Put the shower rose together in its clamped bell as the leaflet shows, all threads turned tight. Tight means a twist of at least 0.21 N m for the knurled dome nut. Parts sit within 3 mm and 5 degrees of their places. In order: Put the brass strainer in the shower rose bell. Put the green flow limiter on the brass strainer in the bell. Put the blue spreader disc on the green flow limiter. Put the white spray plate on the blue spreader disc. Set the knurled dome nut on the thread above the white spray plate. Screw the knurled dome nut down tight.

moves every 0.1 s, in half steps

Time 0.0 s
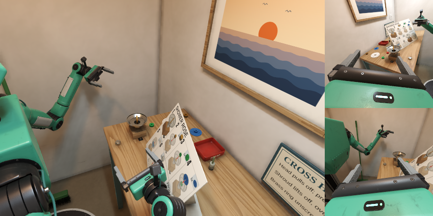C533 R477625357443507582580483557110e467679252 L420620501589507456457538418110e332683477

R499498499 L499498499
R499496499 L499496499
R499490499e501492501 L499490499e500492500
R499482499e501484501 L499482499e501484499
R496476498e500476500 L496474498e501476499
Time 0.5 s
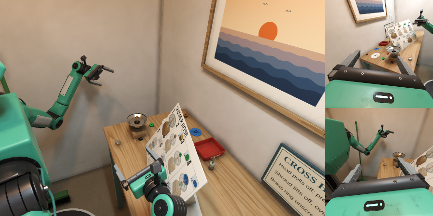C533 R477622357443507582580483557110e467677252 L421617501589507456457538418110e333682477

R496468498e500468500 L496468498e501470499
R499460499e501460501 L499460499e500462500
R499454499e504456502 L499454499e501456501
R499448499e507452502 L499448499e503452506
R499448499e507452502 L499448499e503452506
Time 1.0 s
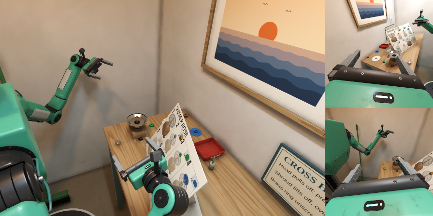C533 R477610357443507582580483557110e467666252 L420605501589507456457538418110e333671477

R499450499e506454500 L499450499e503454503
R499456499e503458500 L499456499e501458501
R499460499e500460500 L499460499e501460499
R497460500e499460501 L497460500e501460499
R496458498e501458501 L497456500e501458499
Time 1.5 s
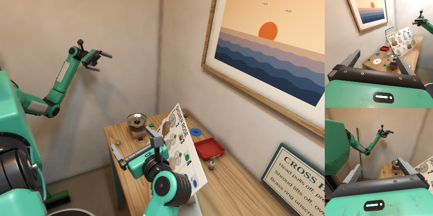C533 R477599357443507582580483557110e468655252 L420594502589507456457538418110e333659477

R497458497e500460500 L497458497e501460499
R499458499e501458501 L497456497e501458501
R499458499e501458501 L499458499e500458500
R499456499e503456500 L499456499e501456501
R499456499e501458501 L499458499e503458500
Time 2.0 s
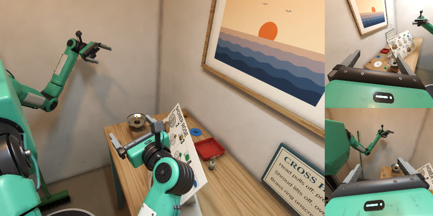C533 R477587357443507582580483557110e468643252 L421582501589507456457538418110e333648477

R499454499e503456503 L499454499e503456500
R496456498e501458501 L497456500e501456499
R496456498e501456501 L496456498e501458501
R499458499e501458501 L497456497e501458501
R499456499e503458500 L499454499e501458501
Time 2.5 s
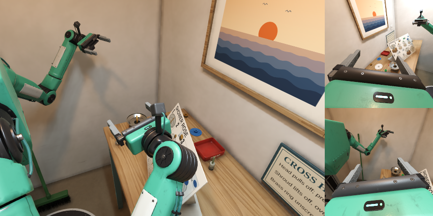C533 R477576357443507582580483557110e468632252 L420571501589507456457538418110e333637477

R499458499e501458501 L499458499e503458500
R499456499e501458501 L499458499e501458499
R497456497e501458501 L499456499e501458499
R496456498e501458501 L496456498e501458501
R497458500e501458501 L496456498e501458501
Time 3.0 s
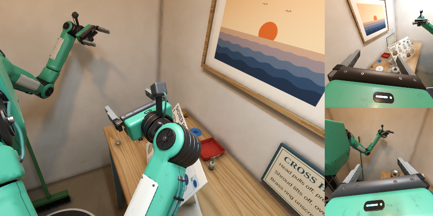C533 R477564357443507582580483557110e468621252 L420559501589507456457538418110e333625477

R499456499e503456500 L499456499e501456501
R499458499e500458500 L499458499e501458499
R497458497e500456500 L499456499e501458499
R497458497e501458501 L497456497e503458500
R497456497e504458502 L497456497e501458501
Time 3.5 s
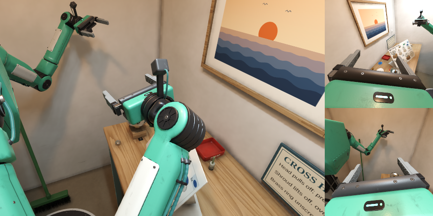C533 R477553357443507582580483557110e467609252 L421548501589507456457538418110e333614477

R499458499e503460503 L497460500e501460501
R497462500e499460501 L497462500e501462499
R497468500e494464500 L499468499e500464494
R497476497e496472501 L497474497e500472494
R497484497e499482501 L497484497e501482499
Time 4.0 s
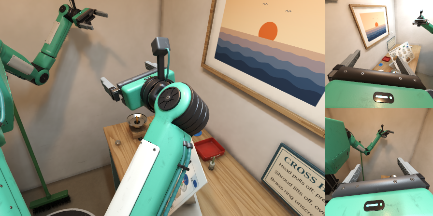C533 R477545357443507582580483557110e466599252 L420540501589507456457538418110e332604477

R499490499
hold
L497496500
hold
hold
hold
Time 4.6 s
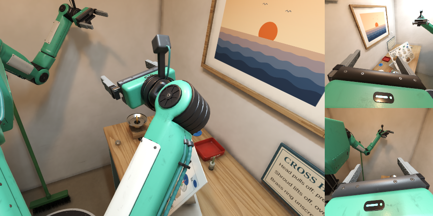C533 R477544357443507582580483557110e467599252 L420540502589507456457538418110e332603477

B506499493
B517498480
B531496465
B541494455
B546492449
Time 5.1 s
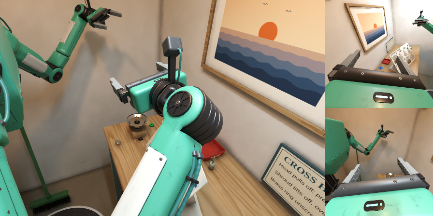C533 R487544352451507587585483549110e468598249 L443539501585507448449538422110e355603485

L507500498 B546492449
B540493455
B529495466
B515498481
hold
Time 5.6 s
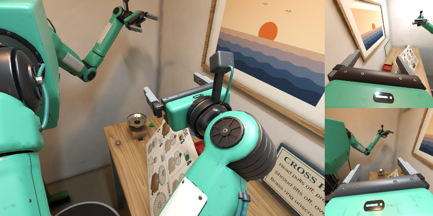C533 R505545343464507593592483537110e468599243 L484540496577508436438537431110e391604493

hold
hold
hold
hold
hold
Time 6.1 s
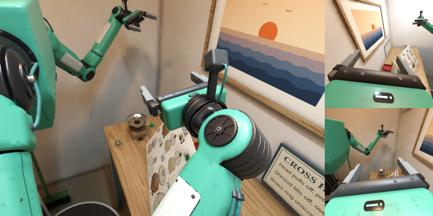C533 R504544343464507593592483537110e469598243 L482540497577507436439538431110e391603493

hold
hold
hold
L497498501506500494460
L500500500536504471460
